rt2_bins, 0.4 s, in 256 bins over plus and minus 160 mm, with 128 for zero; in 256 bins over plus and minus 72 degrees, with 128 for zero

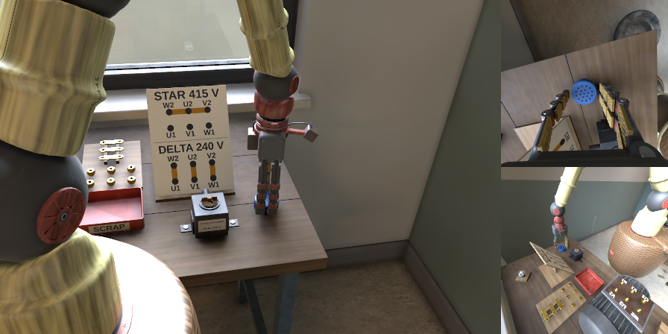R 581 -95 35, 0 0 -100, -94 -35 0, 66. Base. Camera -241 -322 718, 77 25 -58, 34 -94 5

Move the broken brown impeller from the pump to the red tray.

0 113 140 186 128 128 132 167 128 128 128
